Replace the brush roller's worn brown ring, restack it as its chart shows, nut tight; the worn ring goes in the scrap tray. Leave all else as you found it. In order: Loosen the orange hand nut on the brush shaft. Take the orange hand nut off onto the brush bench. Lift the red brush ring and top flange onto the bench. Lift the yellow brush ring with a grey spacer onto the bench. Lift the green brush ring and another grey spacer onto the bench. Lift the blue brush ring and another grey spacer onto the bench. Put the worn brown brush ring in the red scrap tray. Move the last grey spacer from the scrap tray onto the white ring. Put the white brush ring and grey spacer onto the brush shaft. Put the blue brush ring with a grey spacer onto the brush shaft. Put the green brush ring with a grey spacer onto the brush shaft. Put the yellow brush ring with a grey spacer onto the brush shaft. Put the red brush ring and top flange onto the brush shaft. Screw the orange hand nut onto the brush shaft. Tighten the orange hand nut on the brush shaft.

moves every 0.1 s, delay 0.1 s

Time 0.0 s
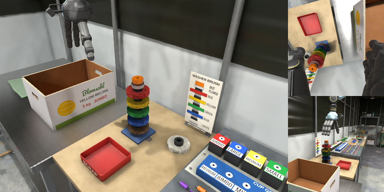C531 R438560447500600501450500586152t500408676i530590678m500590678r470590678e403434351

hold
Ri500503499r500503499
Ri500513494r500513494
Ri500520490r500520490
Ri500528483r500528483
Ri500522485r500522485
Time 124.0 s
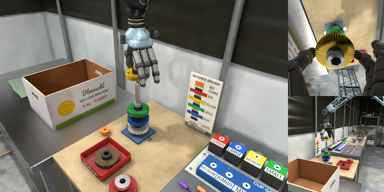C531 R490584443501600499550498414090t500440676i530595676m500553678r470595677e419458371

R500506499500501500500
R501514498500502500500
R501521498
R500525499
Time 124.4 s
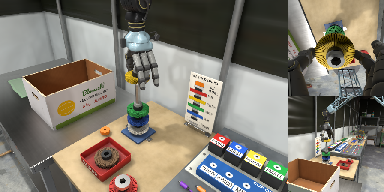C531 R490588443501600498549498413090t500440676i530595676m500553678r470595677e420459372

R500527499
R500527500
R500527500
R499528500
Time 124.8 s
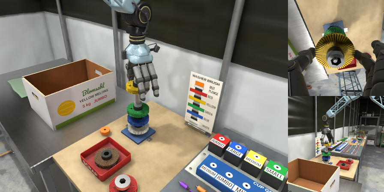C531 R490601442500600498549498413090t500440676i530595676m500553678r470595677e423466376

R500530500500500499500
R500531500t500517499m500475497
R500524500t500506500m500491500
R500515499t500499500m500500501
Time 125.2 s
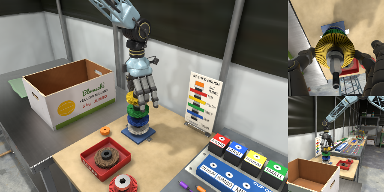C531 R490613442501600498549498413090t500440676i530595676m500553678r470595677e424471379

R500506499m500501500
Rt500499500
Rt500499500
Rt500497501m500502500
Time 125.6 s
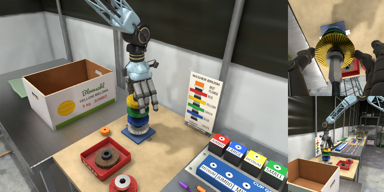C531 R490616442501600498549498413094t500438676i530595676m500556678r470595677e425473380

R500498500t500496501m500503500
R500490500
R500481499500499500500t500496500i500511494m500504500r500511494
R498478493500495500500t500495500i500517491m500506500r500517491
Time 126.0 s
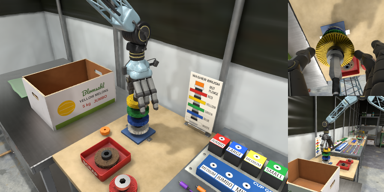C531 R490612442501600498549498413102t500433677i530597676m500559678r470596676e424471379

R495479485500489500500t500495499i500519489m500508500r500523486
R490484468500483501500i500515490r500516489e501471474
R486490453500477501500t500498499r500510492e504466465
R487502443500473500500t500500499i500506495r500505496
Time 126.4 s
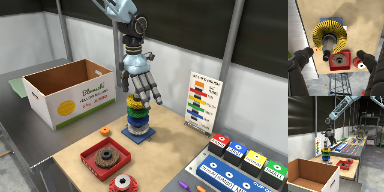C531 R487605432502600499566498424113t500429676i530616664m500566678r470617663e424463372

R489515442500471500500t500502500i500505495
R492527445499469501500t500503500i500505496
R494533448499469501500r500505496
R496537450500469501500t500502500i500503497r500504496
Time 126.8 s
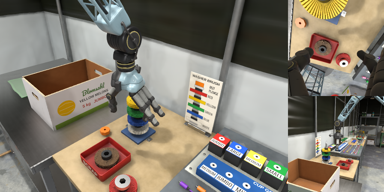C531 R483613408502600499592498462112t500430676i530619662m500566678r470621661e429453358

R496540452500469501500i500505496
R496541453500469500500
R496541453500469500500
R496538452500469500500i500504496
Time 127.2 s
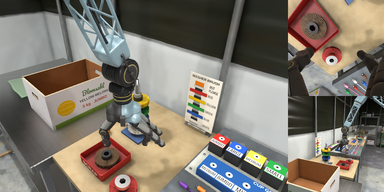C531 R481630387502600501600498509111t500431676i530622660m500566678r470624657e441457349

R496534454500470500500
R496526463500477500500i500503497
R497517474500486500500i500503497
R498508487499493500500
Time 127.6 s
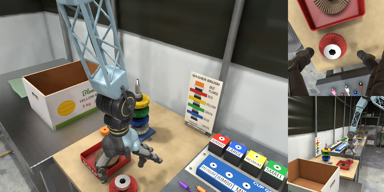C531 R479644369502600502588497547111t500431676i530621660m500566678r470624657e452464341

R499502496
hold
Ri500503497
hold
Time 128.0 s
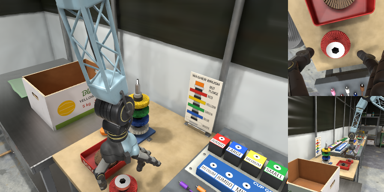C531 R479645367502600501586498550111t500431676i530621660m500566678r470624657e453466341

hold
R501509500i500503497
R502519500t500502500i500505496m500499500
R502525500t500505500m500496500
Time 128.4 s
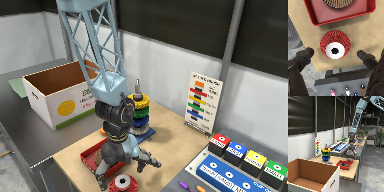C531 R479648367502600501587498550111t500431676i530619662m500566678r470624657e454467341

R501526500t500508500m500492500
R500521500t500511500m500490500
R500514500m500489500
R500507499t500497500m500498500
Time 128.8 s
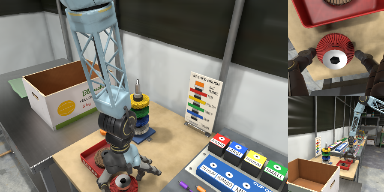C531 R480658367502600501587498550094t500440676i530623659m500557678r470624657e458477346

Rt500503501i500499500m500489500r500496503
Rt500511500i500496503m500477498r500493506
Rt500518499i500493506m500470496r500492506
R499499500500499500500t500519499i500493505r500492506
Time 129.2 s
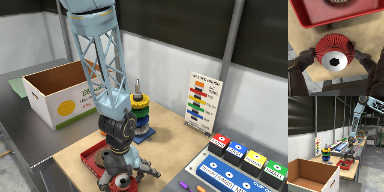C531 R480659367502600501587498550091t500439676i530617664m500554678r470620661e458477346

R500490501500497500500t500524498i500495504m500468495r500492506
R502478503501494500500i500495503r500492505
R506462508501488500500i500494504r500492505e496472473
R511449514500482500500r500492505e494466465
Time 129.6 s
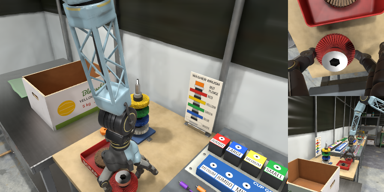C531 R480652368502600501583498556090t500440676i530610669m500554678r470610668e457473344

R515442520500481500500t500522498i500494503r500492504
R516441523500482501500i500496502r500492504
R516442525500483501500i500497502r500493504
R517442527500483500500i500495502
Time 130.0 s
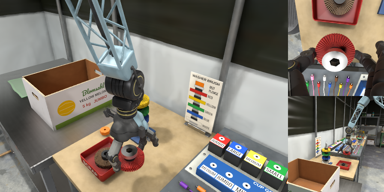C531 R486628377501600502564498577090t500440676i530603673m500554678r470601673e454459329

R515443530500482500500i500496502r500496503
R514445532500482501500
R513448535500481501500i500497501r500497501
R511450540500479500500
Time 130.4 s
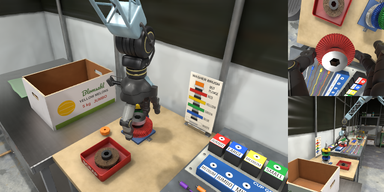C531 R494600392501600502537498593090t500441676i530599675m500554678r470596676e449450320

R506456546500477500500e502504503
R502462552500475500500i500497501m500467494
R498472557500472500500
R493481561500470500500
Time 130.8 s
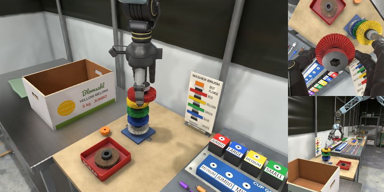C531 R495583414500600502499498600090t500440676i530595676m500554678r470595676e451454324

R489493563500468500500
R490500560501469500500
R493505548501476500500
R496506533501483500500
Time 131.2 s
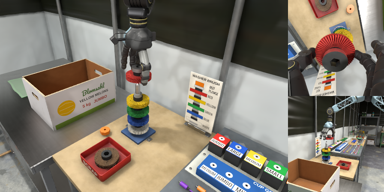C531 R491581437499600502459498591090t500440676i530594676m500554678r470595676e454463335

R498504516501491500500
R500501505
hold
hold
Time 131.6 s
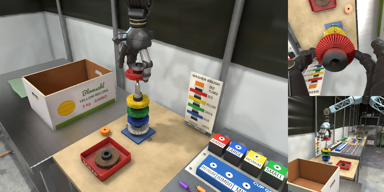C531 R491583444498600502449498586090t500440676i530594676m500554678r470595676e455469342

R498507498e503503499
R497515497e505506500
R499523498e505509503
R500528499e505511506
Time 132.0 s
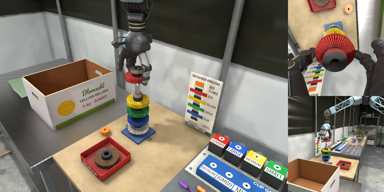C531 R490589443499600502449497586090t500440676i530594676m500554678r470595676e457471342

R499530500e506514506
R500528500t500517499m500475497e506514506
R499523500t500506500m500492500e505511505
R499515500500500499500t500500501m500501500e503507504
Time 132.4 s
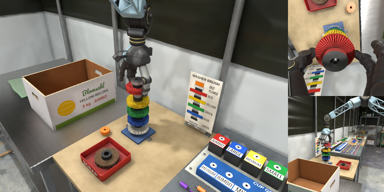C531 R490600443498600502449497586090t500440676i530594676m500554678r470595676e459476344

R499507500t500499500
Rm500501500
Rm500501500
Rt500498500m500503500
R500498500t500497501m500503500
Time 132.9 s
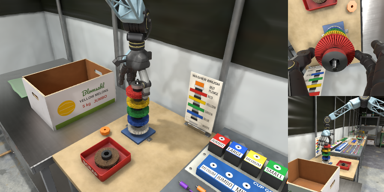C531 R490603443499600502449498586095t500437676i530594676m500556678r470595676e460478345

R500489500
R499480499500499500500i500502499m500502500r500502499
R495478497500494500500t500496500i500515492m500505500r500514493
R487482494500487500500t500491499i500530481m500498500r500530481
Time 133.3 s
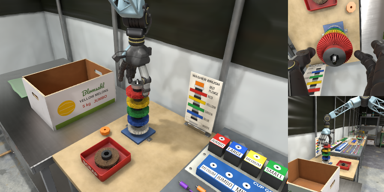C531 R489598443499600502448498585101t500434677i530595676m500559678r470596675e459476344

R471487487499479500500t500495499m500494500
R456490482499474500500t500501499m500489500
R448500482499472500500t500505500m500488500e495484486
R448513487499471500500m500488500
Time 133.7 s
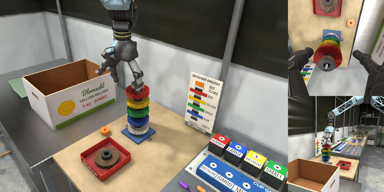C531 R472593436500600501419499559096t500431676i530624658m500551678r470624657e456466337

R455528493499471501500t500507500m500489500
R461538499500471501500t500509500m500495500
R469546503500470501500t500511500m500496500
R477550506500468500500t500512500
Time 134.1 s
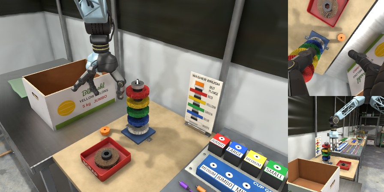C531 R456606435499600501403499524081t500438676i530624657m500542678r470625657e456468339

R485551508500467500500t500512500e515540519
R491550508500467500500t500511500e515543517
R496550509500467500500t500511500e513544516
R498549510501469500500t500501499m500496499e511543515
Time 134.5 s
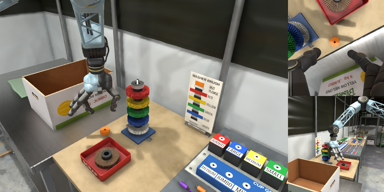C531 R450631439499600499406499467065t500452676i530624657m500540678r470625657e464490349

R500540508501476500500t500506499i500496503m500487498r500496503e507535513
R501528505501484499500t500502500i500500499m500501500r500500499e504524508
R501514503501492499500t500502500i500501499m500501500r500501499e502512504
Rt500503500m500507501
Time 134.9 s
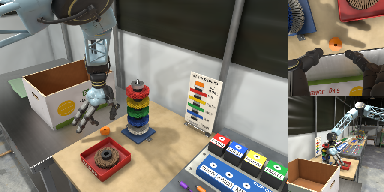C531 R450644442500600500418500443058t500455676i530623658m500536678r470623658e466502353

hold
R500499499500500500500
hold
hold
R500509500
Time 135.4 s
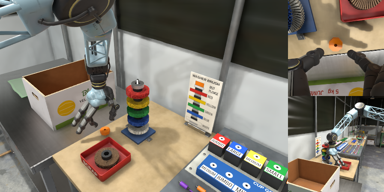C531 R450644442500600500418500443059t500457676i530625657m500540678r470625657e466502353

R500519499500499500500t500501500m500498500
R500525499t500505500m500495500
R501525500t500508500m500491500
R500521500t500511500m500489500
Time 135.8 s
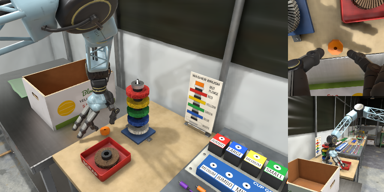C531 R450652442500600500418500442054t500459676i530624657m500537678r470625657e466508356

R499515500t500512500m500494500
R500507500t500504499i500499501m500493498r500498502
Rt500508498i500493506m500484495r500493506
Rt500514495m500473490r500493506
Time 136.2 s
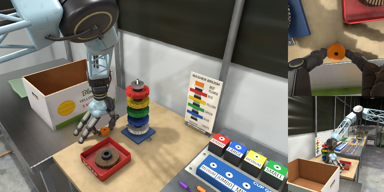C531 R450658442500600500418500442040t500467676i530624657m500531678r470624658e466511357

Rt500515495i500492506m500474491r500492506
R500498500t500517495i500492506m500473491r500492506
R500489500500498500500i500492506r500492506e502495494
R501477500500496500500i500492505r500492505
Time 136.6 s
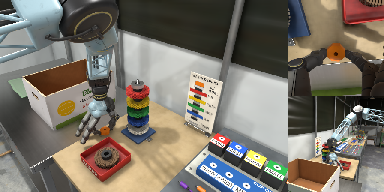C531 R450658442500600500418500442038t500468675i530615664m500529677r470615664e466510357

R505459499500491500500i500492505r500492505
R508445500500486500500i500492505r500492505e503469479
R513438499500484500500i500492505r500492505e504469475
R516437499500485501500i500492505r500492505e503470474
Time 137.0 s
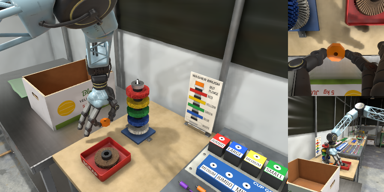C531 R452641442501600500427501432038t500468675i530606671m500529677r470606671e467501351

R518437499499486501500e502473475
R520437499499486500500e501475476
R522438500500486500500
R524439500500487501500
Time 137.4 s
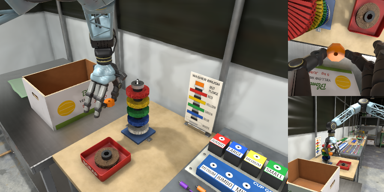C531 R460614441500600500444500417038t500468675i530598675m500529677r470598675e468488340

R529441501499489501500
R534446502499490500500e500490486
R540459503500490500500
R544473504500491500500
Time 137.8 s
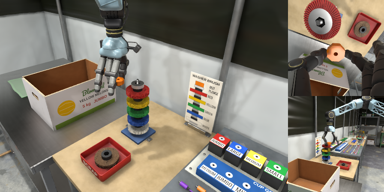C531 R472588441500600500460500409038t500468675i530598676m500529677r470598676e467481332

R540490504500492500500
R530502504500493500500
R517505502500495500500
R505502501500498499500
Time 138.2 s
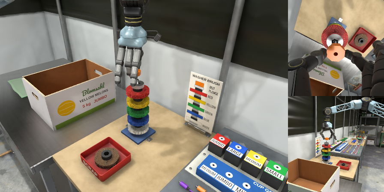C531 R489582442499600500472500404038t500468675i530598676m500529677r470598676e469485332

R499500500
hold
R501501500
R500505499
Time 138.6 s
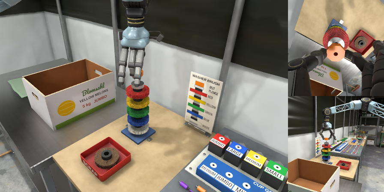C531 R490583443500600500473500404038t500468675i530598676m500529677r470598676e469485332

R499509499
R500510500
R500509500
R500508500
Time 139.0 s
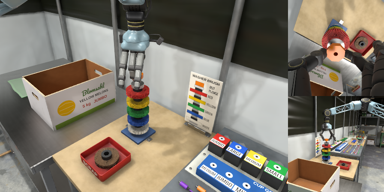C531 R490586443500600500473500404038t500468675i530598676m500529677r470598676e470487333

R500507500
R500504500
hold
hold
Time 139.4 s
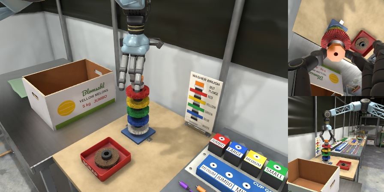C531 R490589443500600500473500404038t500468675i530598676m500529678r470598676e470488333

R500500500500519500500e499498501
R500500500500537500500
R499501500500543500500e482475512
R499501499500543500500e474466518
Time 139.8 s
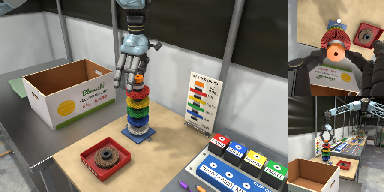C531 R490589443500600500441500419038t500468675i530598676m500529677r470598676e469486334

R499500499500543499500
R500500499500544500500
R500501499500545500500
R499501499500545500500
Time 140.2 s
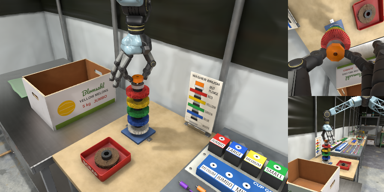C531 R490589443500600500402500481038t500467675i530598676m500528677r470598676e459474341

R499500499500545500500
R499500499500545500500i500500499m500476492r500501499
R499501499500545500500
R499501499500545500500
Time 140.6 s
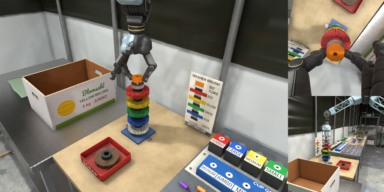C531 R490589443500600501408500540038t500466675i530597676m500528677r470598675e455470344

R498500498499545500500i500497501r500498500
R498500499499545500500e489493509
R498501499500545500500r500497501
R498500499500546500500
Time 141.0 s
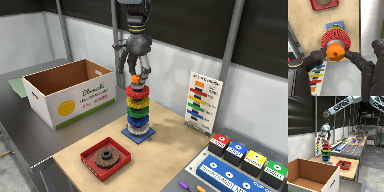C531 R491589443500600500455500589038t500467675i530595676m500528678r470596675e449466349

R498500499500546500500
R497501499500546500500
R497500500500547500500
R497500500500547500500
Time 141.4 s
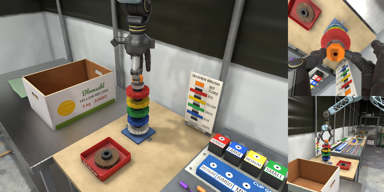C531 R491589443500600500532500595038t500467675i530595676m500528678r470595676e442462355

R497500500500547500500
R498500501500547500500
R498500501500547500500
R498500501500547500500
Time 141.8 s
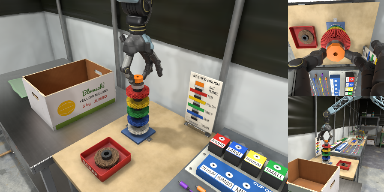C531 R491589443500600500587500550038t500467675i530595676m500528678r470595676e435460360

R498500501500546500500
R498500501500546500500
R499500502500547500500e487500511
R499500502500547500500
